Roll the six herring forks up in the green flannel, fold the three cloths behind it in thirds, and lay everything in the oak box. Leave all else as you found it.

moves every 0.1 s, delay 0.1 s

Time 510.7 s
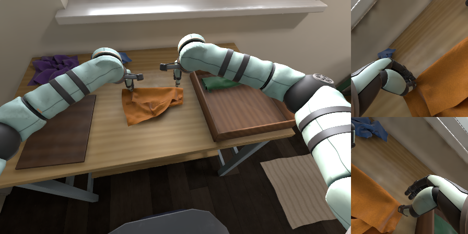C557 R508608362491599492494507600026t513520605i518559605m503558606e580562306 L463617357509599493514492401000t513463602i518452604m504454603e415572278

R496500499500500502500
R491501499500499505500
R487504500500497508500
R486507499499497509500
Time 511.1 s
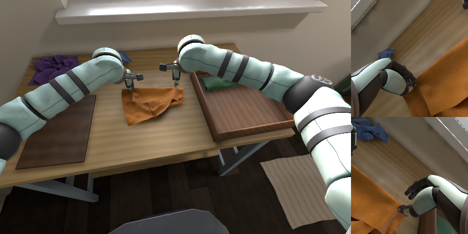C557 R506608362488599492493507600026t513520605i518559605m503558606e580563306 L463617357509599493514492401000t513463602i518452604m504454603e415572278

R487509498499498506500
R490511498500499503500
R494510498
R497508499
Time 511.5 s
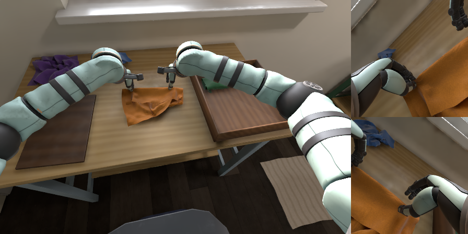C557 R501613362479597490489507599026t513520605i518559605m503558606e578568305 L463617357509599493514492401000t513463602i518452604m504454603e415572278

R499504499
hold
hold
hold
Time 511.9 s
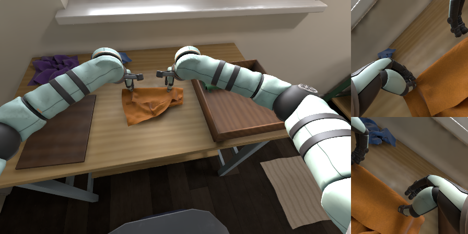C557 R500616362479597491489507599026t513520605i518559605m503558606e577569305 L463617357509599493514492401000t513463602i518452604m504454603e415572278

R500500499
R500503499
R500504498
R500503498
R499502499
